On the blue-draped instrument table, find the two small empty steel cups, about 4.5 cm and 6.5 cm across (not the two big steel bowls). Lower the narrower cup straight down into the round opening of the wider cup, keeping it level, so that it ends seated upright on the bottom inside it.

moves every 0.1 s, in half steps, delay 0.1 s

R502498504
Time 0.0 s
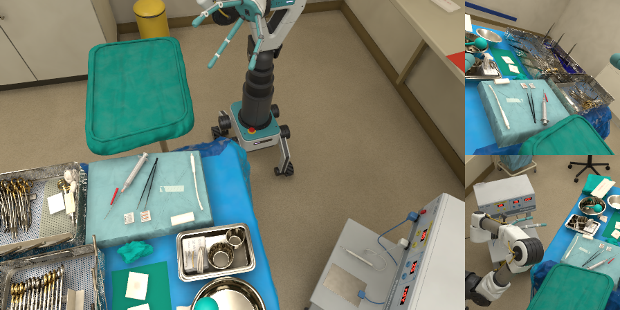C558 R490632412451529418415501552175t500404700i583548700m417548700e445577476

R505498499t500506500i495497500m505497500
R511498493504500500500t500512500i490494500m510494500
R522498478507500500500t500512500i490494500m510494500
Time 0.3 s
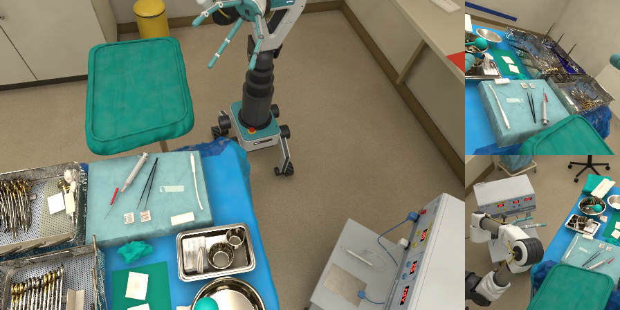C558 R490633412451529418414501552171t500408700i580546700m420546700e445577476

R533498463511498502500t500511500i491495500m509495500
R544500444515496502500t500511500i490495500m510495500
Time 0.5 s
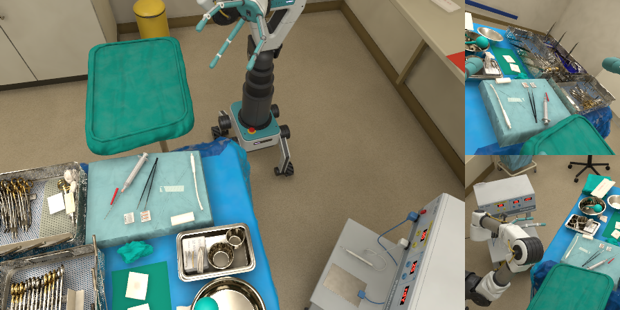C558 R492633410451532419415499552154t500417700i572542700m428542700e447576474

R551506428520494502500t500511500i491495500m509495500
R552512414522494501500t500511500i491495500m509495500e525514441
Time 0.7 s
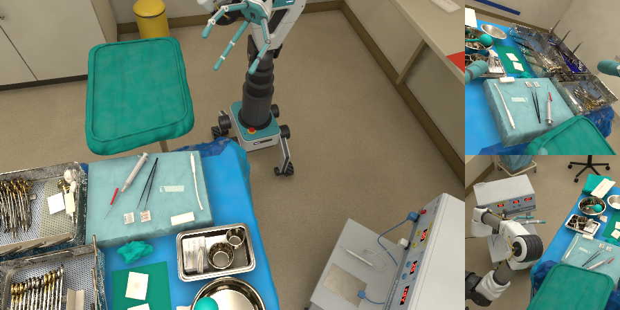C558 R496633404451535420414496551139t500425700i566538700m434538700e450576471

R548520408524492502500t500511500i491494500m509494500e523520437
R542526407524490502500t500511500i491494500m509494500e515526437
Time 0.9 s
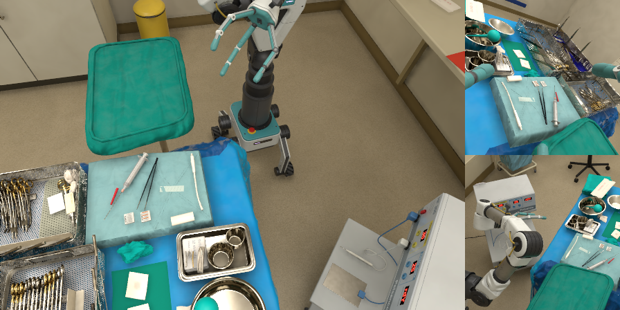C558 R500635397452541422413492549126t500432700i560535700m440535700e453577465

R536532405522488501500t500511500i490494500m510494500e509534436
R529536406521486503500t500511500i490495500m510495500e496552426
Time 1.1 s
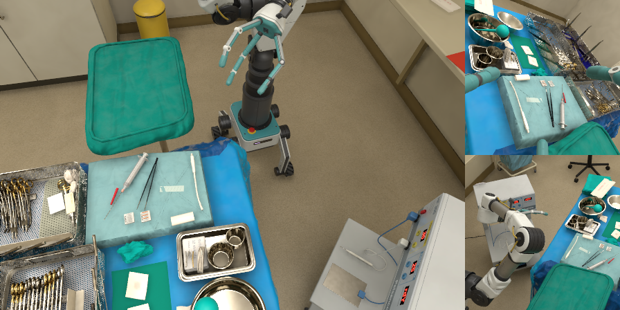C558 R504638388454546424412488546111t500439700i554531700m446531700e455580460

R523542405520484502500t500511500i490495500m510495500e492558426
R517548406520484505500t500512500i490494500m510494500e490552437
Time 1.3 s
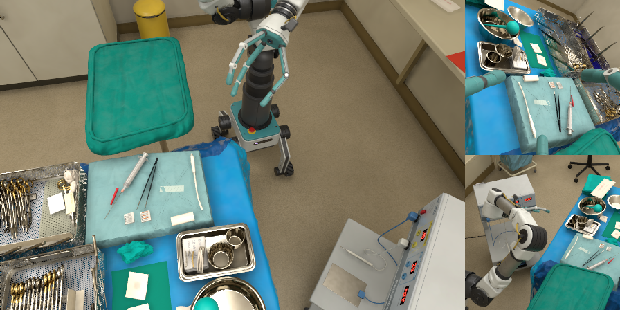C558 R507642380456551426410484542096t500447700i548528700m452528700e455584453

R513548409519482504500t500512500i490494500m510494500e488558437
R510550411518480506500t500505500i491495500m509495500e482564439
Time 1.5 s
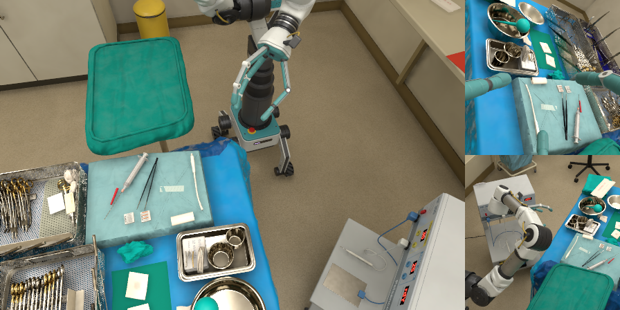C558 R508646371459555427409481537081t500455700i541524700m459524700e455588448

R505554411516478505500t500504500i496497500m504497500e480564447
R501560410516478505500t500504499i496498499m504498499e484556456
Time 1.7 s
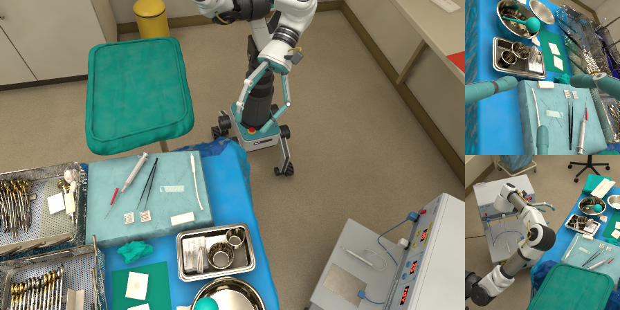C558 R509651364463559428407478530070t500459700i536521700m464521700e453594443

R499560414516476505500t500512498i489494498m511494498e486550464
R498562416515476506500t500499500i499500500m501500500e488550465
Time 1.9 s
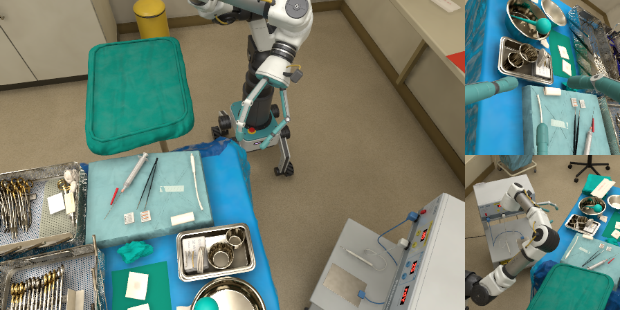C558 R509657356466562429406475523065t500462699i534520699m466520699e452598440

R492564417512474507500t500496501
R491566419512474507500
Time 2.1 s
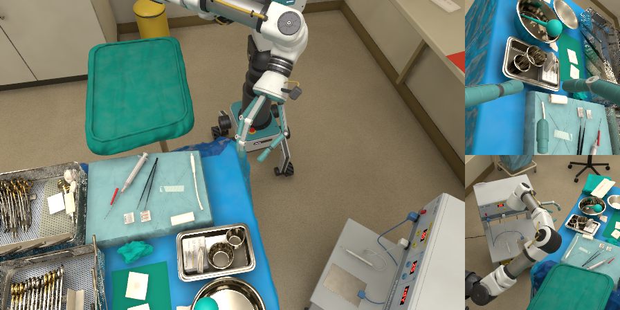C558 R509663348470565430405472515059t500464699i531518699m469518699e452602437

R489566422509472508500m498501500
R489564431509472508500
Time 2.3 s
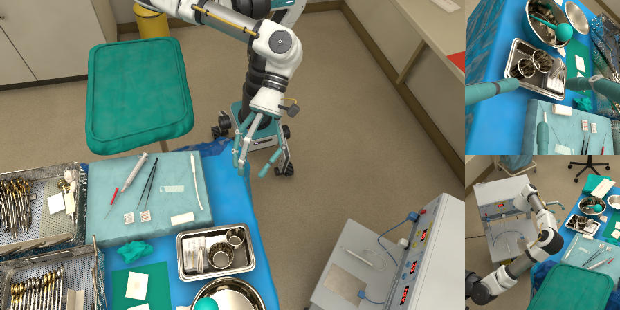C558 R508669341474567430405470506065t500461700i534520700m466520699e451605435

R489560438508474507500
R488550449506478506500
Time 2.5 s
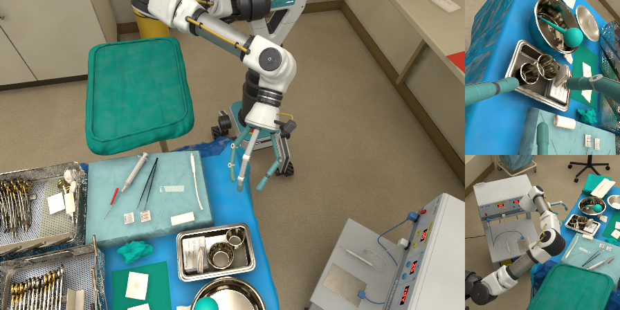C558 R508675334478568430406467497066t500461700i534520700m466520699e450609433

R491542460502482504500e486538485
R493530473500486504500e485532489
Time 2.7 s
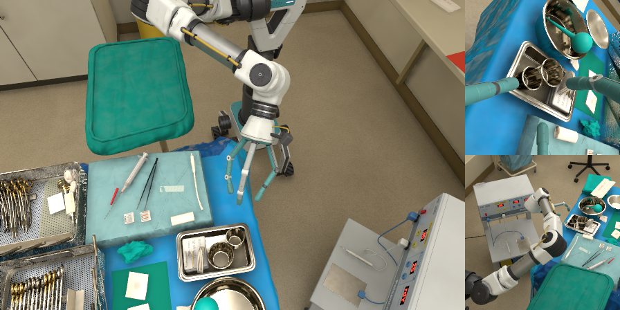C558 R507680330481570431407466491066t500461700i534520700m466520699e449611432

R496522484501488503500
R499510490
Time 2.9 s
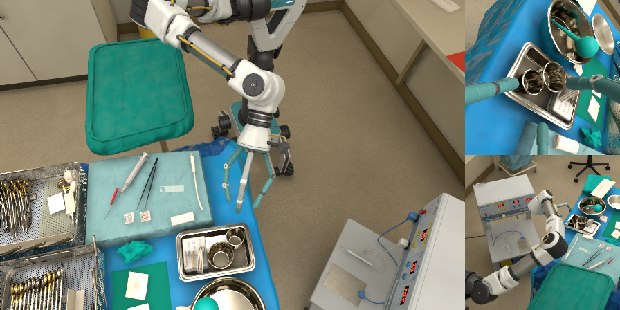C558 R506683327483569430407465487066t500461700i534520700m466520699e448613431

R499504497
hold
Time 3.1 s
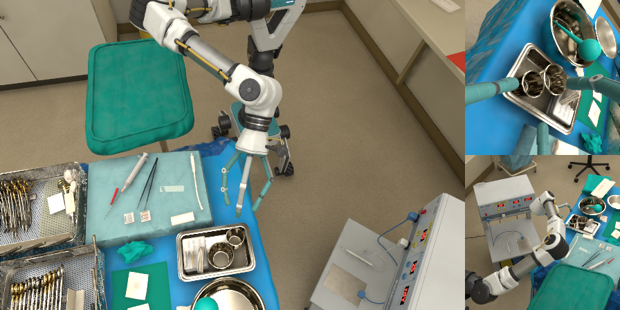C558 R506684326485570430408464485066t500461700i534520700m466520699e448614431

hold
hold
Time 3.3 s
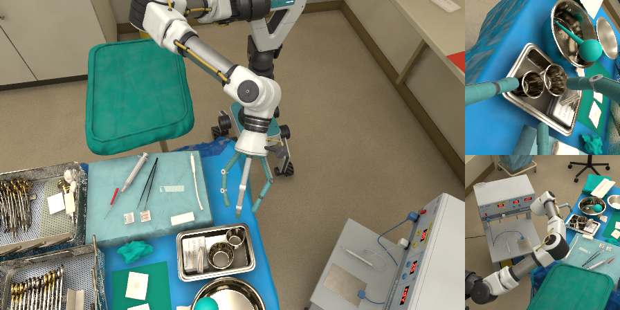C558 R506684326485570430408465485066t500461700i534520700m466520699e448614431

hold
R502496504499500502500
R503494506
hold
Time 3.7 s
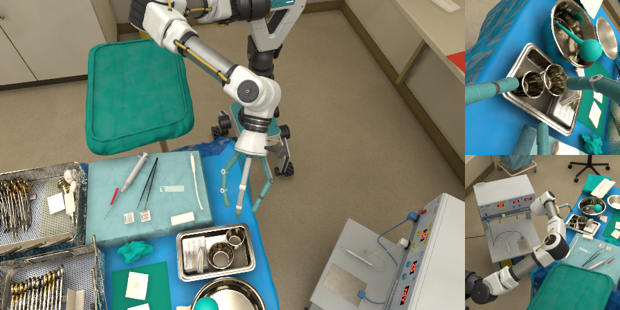C558 R506684326485570430408464485066t500461700i534520700m466520699e448614431

hold
R502496504
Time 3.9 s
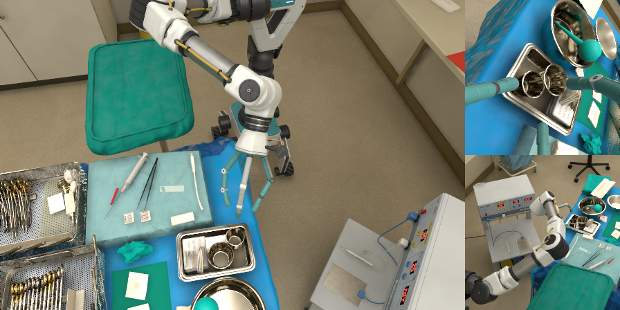C558 R506684326484569430408464485066t500461700i534520700m466520699e448614431

hold
hold
R500504496
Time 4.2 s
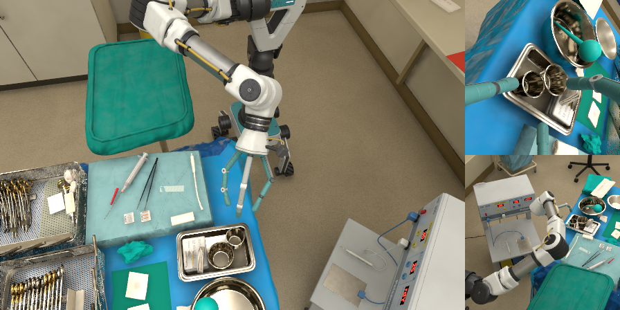C558 R506684326484569430408464485066t500461700i534520700m466520699e448614431

R497516485
R493532468
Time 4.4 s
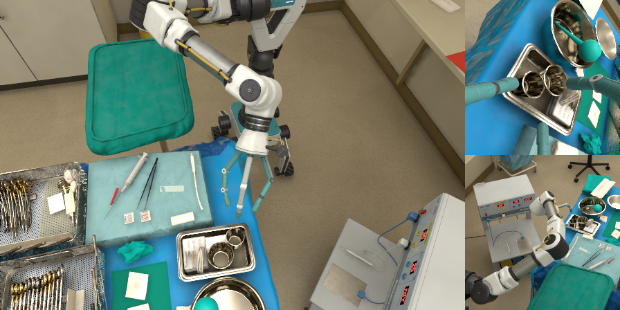C558 R506685325484569430408464485066t500461700i534520700m466520699e449614430

R491544456
R491550448
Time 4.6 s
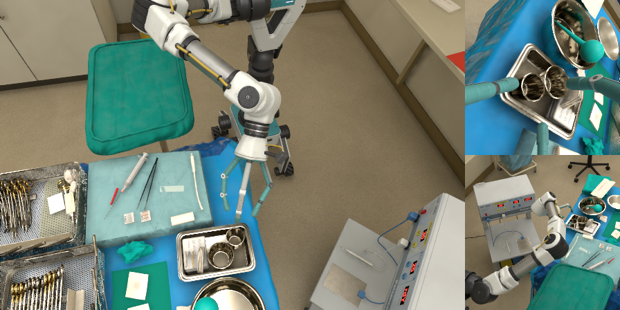C558 R505688322484570430408464485066t500461700i534520700m466520699e450616429

R492550449
R493542459
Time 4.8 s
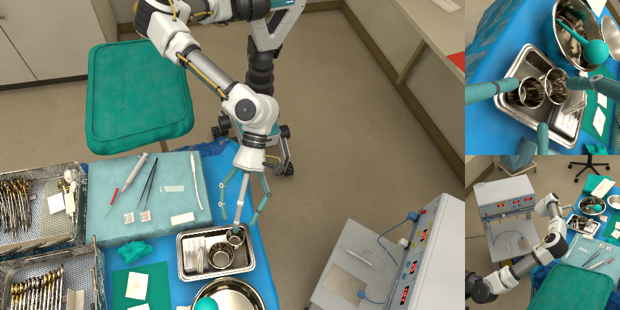C558 R504693317484570430408464485066t500461700i534520700m466520699e452618427

R494532471
R495522481
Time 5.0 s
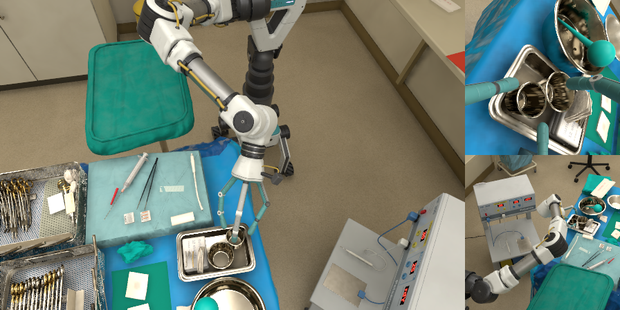C558 R503697313484570430408464485066t500461700i534520700m466520699e454620425

R498516487
R500508493
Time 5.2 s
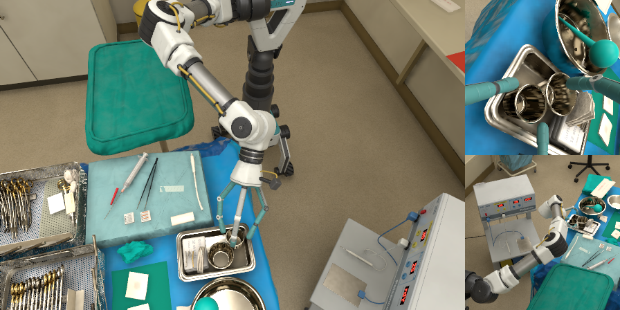C558 R503698312484569430408464485066t500461700i534520700m466520699e454621424

hold
hold
